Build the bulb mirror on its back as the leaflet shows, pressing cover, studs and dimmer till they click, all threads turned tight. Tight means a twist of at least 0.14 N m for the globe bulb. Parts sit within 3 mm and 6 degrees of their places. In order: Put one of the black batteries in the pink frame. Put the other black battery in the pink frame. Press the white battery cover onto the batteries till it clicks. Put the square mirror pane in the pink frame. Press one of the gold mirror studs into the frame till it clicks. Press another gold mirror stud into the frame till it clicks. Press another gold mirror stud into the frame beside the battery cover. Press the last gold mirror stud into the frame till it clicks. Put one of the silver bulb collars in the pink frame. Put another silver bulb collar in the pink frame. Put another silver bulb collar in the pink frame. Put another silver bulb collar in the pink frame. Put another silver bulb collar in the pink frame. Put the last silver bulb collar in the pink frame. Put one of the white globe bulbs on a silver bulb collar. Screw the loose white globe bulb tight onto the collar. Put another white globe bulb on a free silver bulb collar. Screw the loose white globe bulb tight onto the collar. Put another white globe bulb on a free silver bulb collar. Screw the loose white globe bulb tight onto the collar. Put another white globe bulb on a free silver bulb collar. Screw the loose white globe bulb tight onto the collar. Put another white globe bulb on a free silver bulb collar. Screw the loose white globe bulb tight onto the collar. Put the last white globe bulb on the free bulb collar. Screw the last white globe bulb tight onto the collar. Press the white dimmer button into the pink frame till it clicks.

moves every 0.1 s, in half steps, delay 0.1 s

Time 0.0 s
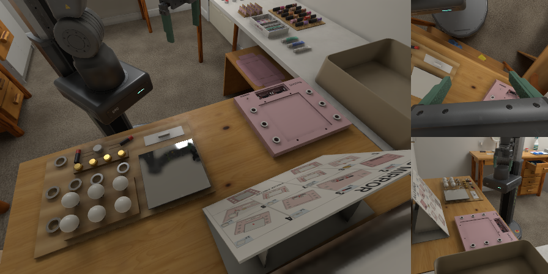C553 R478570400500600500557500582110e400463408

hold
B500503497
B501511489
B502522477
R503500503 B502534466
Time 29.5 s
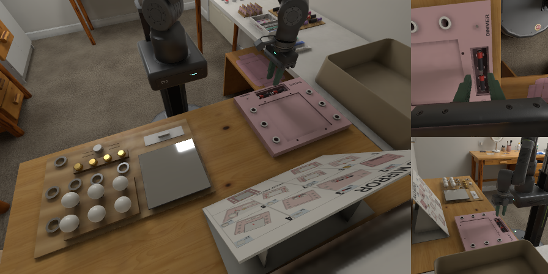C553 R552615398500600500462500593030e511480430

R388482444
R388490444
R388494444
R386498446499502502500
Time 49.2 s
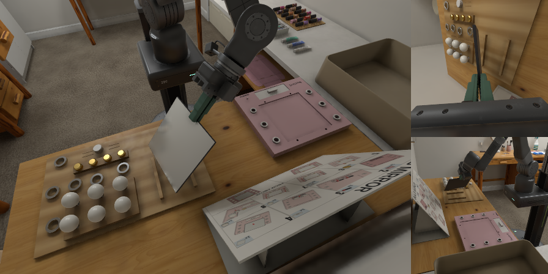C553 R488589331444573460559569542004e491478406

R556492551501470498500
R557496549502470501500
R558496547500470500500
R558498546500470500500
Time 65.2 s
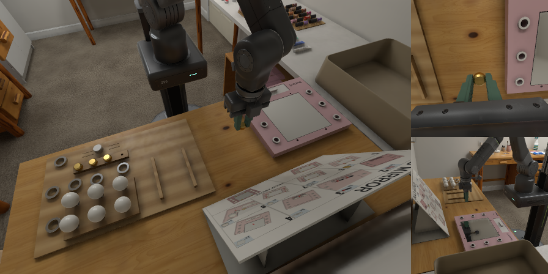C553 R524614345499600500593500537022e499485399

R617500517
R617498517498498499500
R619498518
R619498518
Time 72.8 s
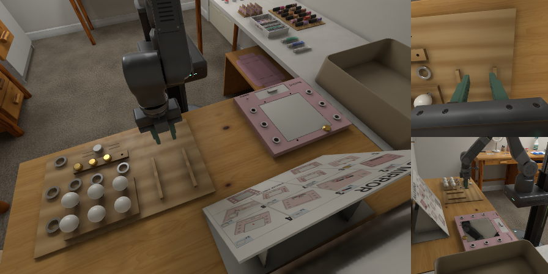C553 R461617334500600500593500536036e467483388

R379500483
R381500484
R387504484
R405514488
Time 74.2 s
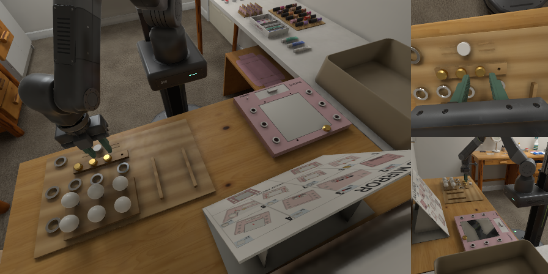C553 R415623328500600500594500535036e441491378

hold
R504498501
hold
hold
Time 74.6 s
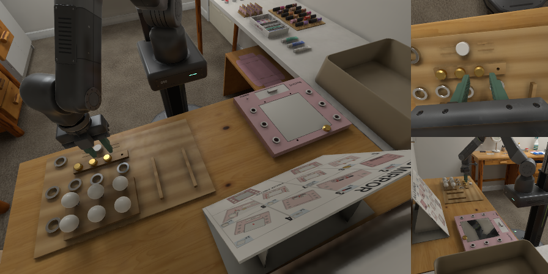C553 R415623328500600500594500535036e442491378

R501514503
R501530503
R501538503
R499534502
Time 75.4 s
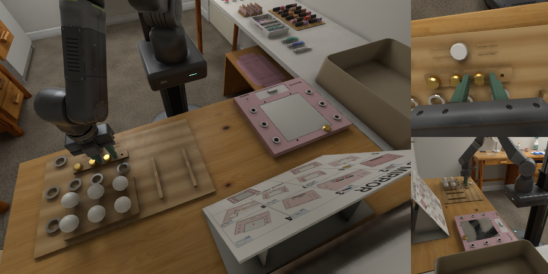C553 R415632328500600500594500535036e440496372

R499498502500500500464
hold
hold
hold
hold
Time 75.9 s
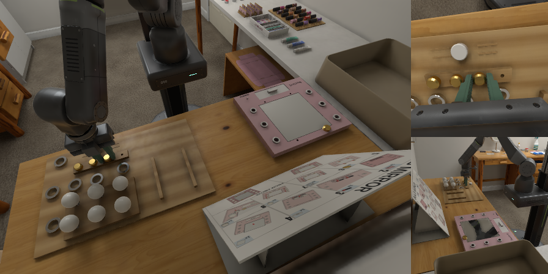C553 R415632328500600500594500535023e440496372

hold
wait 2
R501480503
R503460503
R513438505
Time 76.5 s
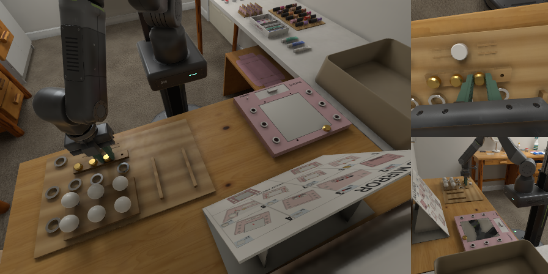C553 R415631328500600500594500535022e441495373

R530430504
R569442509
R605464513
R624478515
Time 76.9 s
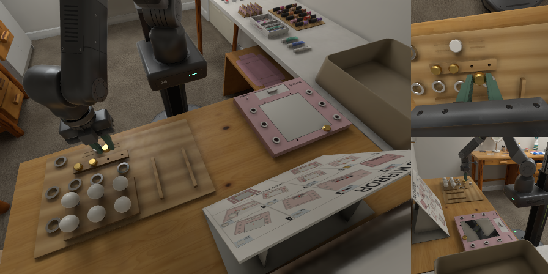C553 R423618329500600500594500535023e447487382

R626484514
R626488514498498499500
R628492517
R628496517
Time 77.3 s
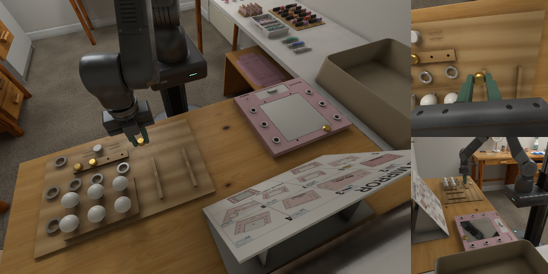C553 R450614331499600500593501536022e462482387

R626498514
R624500513
R626500514501498498500
R626498514
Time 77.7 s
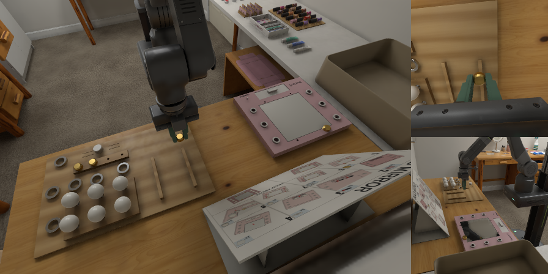C553 R478614334499600500593501536022e476482391

R626498514
R626500514
R626500514
R624498513
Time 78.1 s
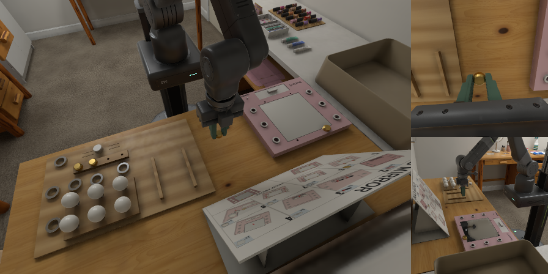C553 R507614337499600500593501537022e490484394

R624500513501498498500
R624500513
R624498515
R622500515
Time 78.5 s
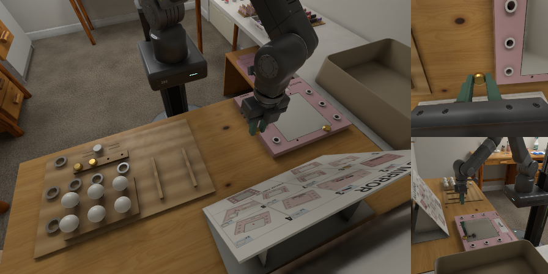C553 R535614339500600500593500537022e504489397

R616504513
R598514511
R577524510
R551526507
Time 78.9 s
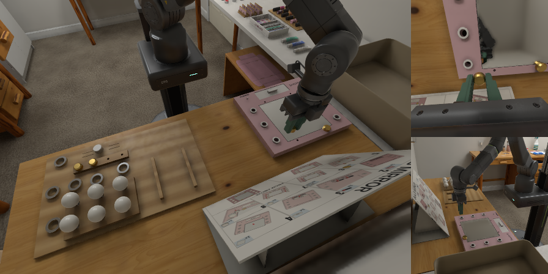C553 R560615342499600500593500537022e517498399

R528520503
R512508502
hold
hold
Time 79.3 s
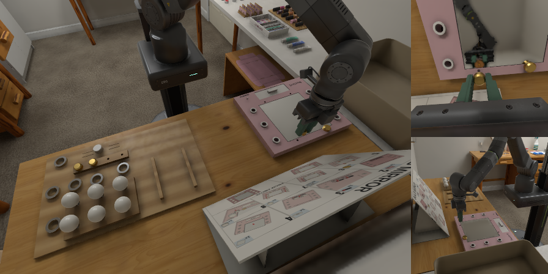C553 R568620343500600500593500537022e522503398

hold
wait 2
R496498501
R494498500
hold
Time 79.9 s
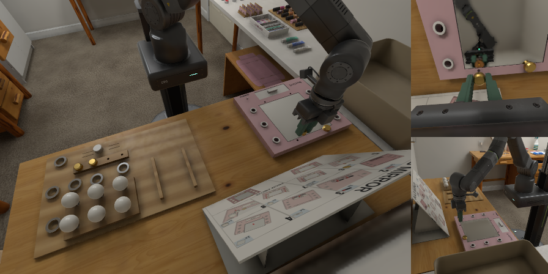C553 R568620343500600500593500537022e522503398

hold
hold
R498512499500498500500
R498524499
R498528499
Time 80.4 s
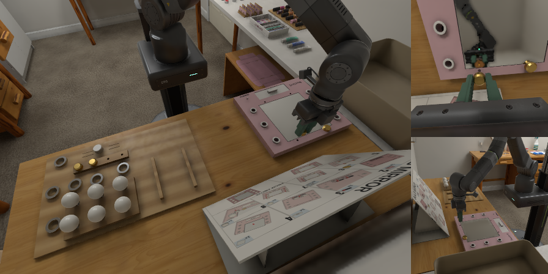C553 R568621342500600500592500538022e523503398

R497526501
R497520501
R497510501
R497506501
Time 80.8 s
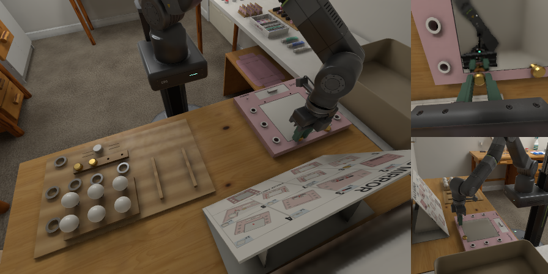C553 R568627342500600500592500538022e524506396

R497508501
R497508501
R497508501
R497508501
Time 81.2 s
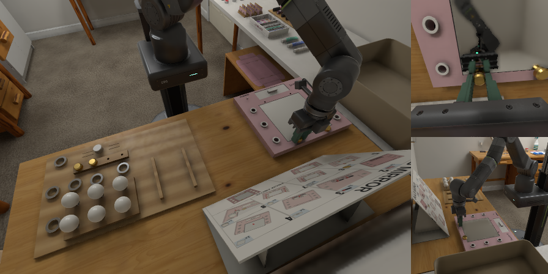C553 R568629342500600500592500538022e525508396

R497512501
R497516501
R497520501
hold
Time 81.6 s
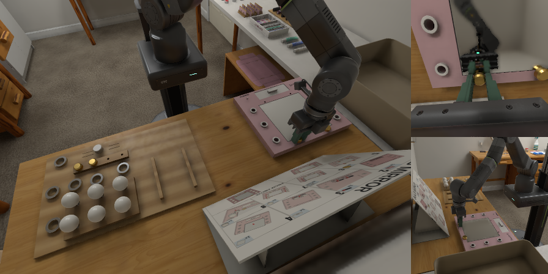C553 R568630342500600500592500538022e525508395

R497518501
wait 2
R497512501
R496504501
R496498501
R496494501
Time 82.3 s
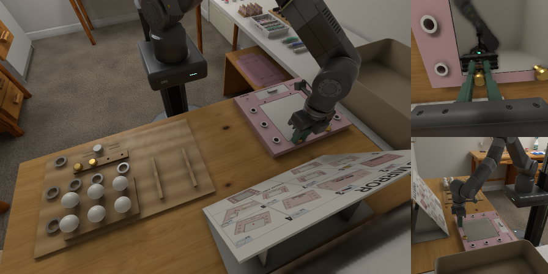C553 R568630342500600500592500538022e525508395

hold
R497494501
hold
hold
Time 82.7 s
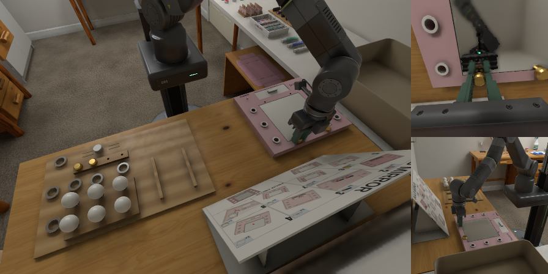C553 R568629342500600500592500538022e525508395

R498486499
R498472499
R497468503
R498474506
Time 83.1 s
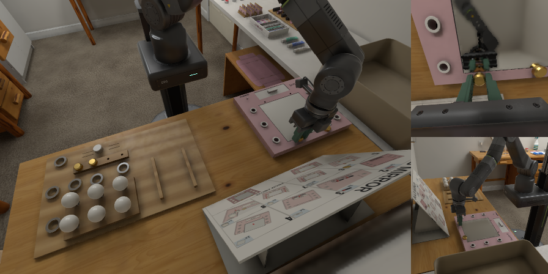C553 R568626342500600500592500538022e524506396

R499484504
hold
hold
hold
hold
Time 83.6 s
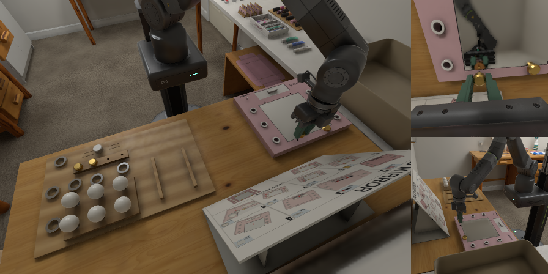C553 R568623343500600500592500538022e523504397

R498508499
R498516499
R498518499
R498514499
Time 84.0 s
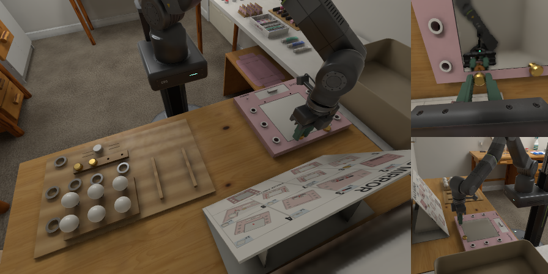C553 R568626342500600500592500538022e524505397

R497512501
R497508501
R497506501
R497506501
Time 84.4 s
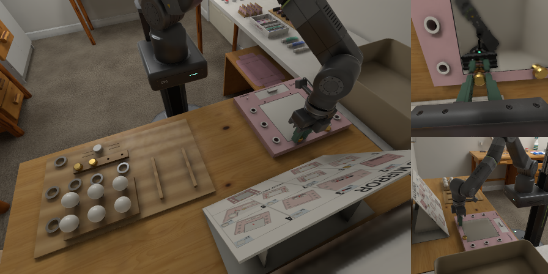C553 R568628342500600500592500538022e525507396

R497504501
hold
hold
R497500501
R497502501500500500514
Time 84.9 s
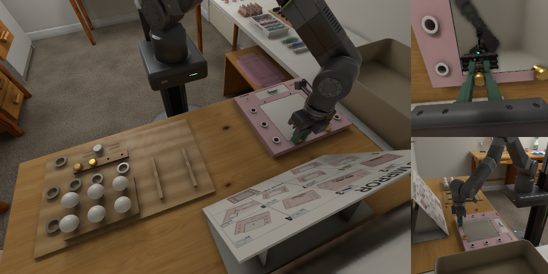C553 R568629342500600500592500538022e525508396

hold
hold
hold
hold
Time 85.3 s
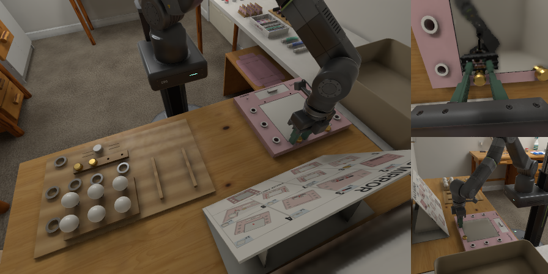C553 R568630342500600500592500538036e525508395

R499492502
R499488502
R498482499
R498480499
R497484501
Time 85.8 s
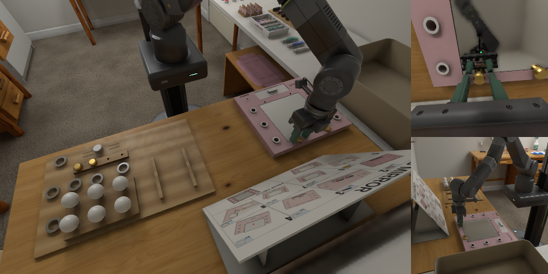C553 R568628342500600500592500538036e525507396

hold
R497498501
R497498501500500500464
hold
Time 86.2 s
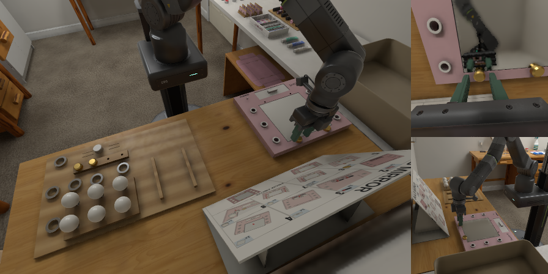C553 R568626342500600500592500538036e524506396

hold
hold
hold
hold
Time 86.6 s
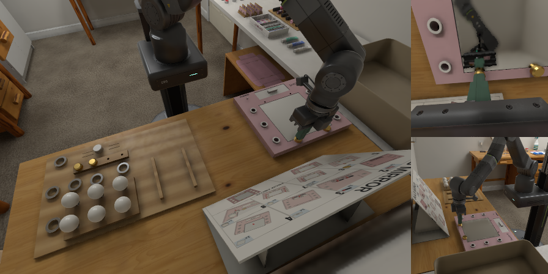C553 R568626342500600500592500538000e524506396

R498500499
R498506499
R497510501
R497512501
R497518501
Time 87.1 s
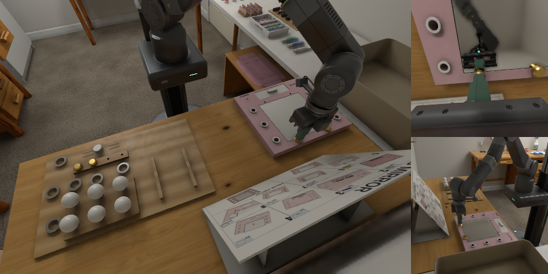C553 R568627342500600500592500538000e524506396

R497524501
R497530501
hold
hold
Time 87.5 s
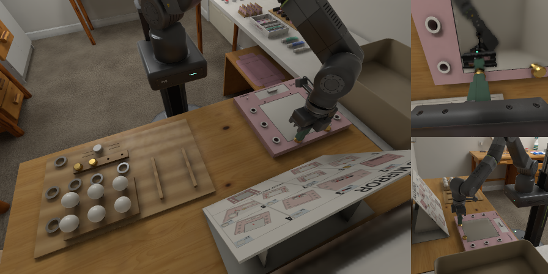C553 R568627342500600500592500538000e525507396

R497514501
R497498501
R495482502
R489466501498500499536
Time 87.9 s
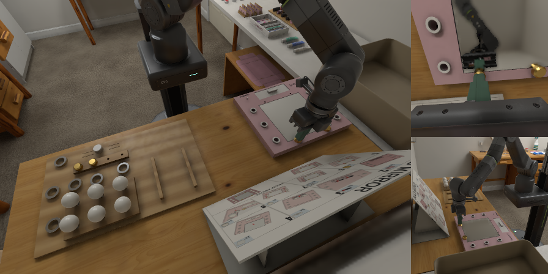C553 R568627342500600501592500538000e524507396

R463462498
R434466494
R408474489
R390482487
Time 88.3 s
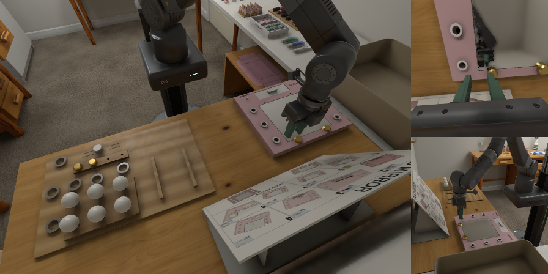C553 R558619341500600500592500538036e518500397

R382488487
R379490488
R377494487500502500500
R377496487
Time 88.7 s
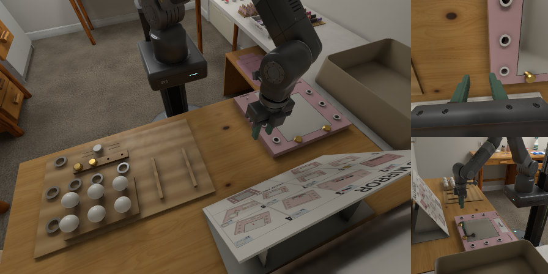C553 R532617338500600500592500538036e505491395

R380496486
R380498486
R379500488501502503500
R379500488
